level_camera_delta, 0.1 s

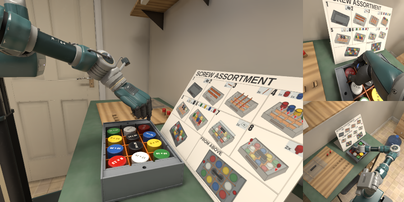R -24 183 496, 16 92 36, 90 1 -44, 14, tips 14 26 124, 16 66 128, 6 43 73, -10 41 64, -22 39 58. Base. Camera 1162, 1 25 97, 100 -3 0

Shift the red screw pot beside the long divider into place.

R500512497499497500518t501488500i499512498m500500501r500500501l500500501 B500500500
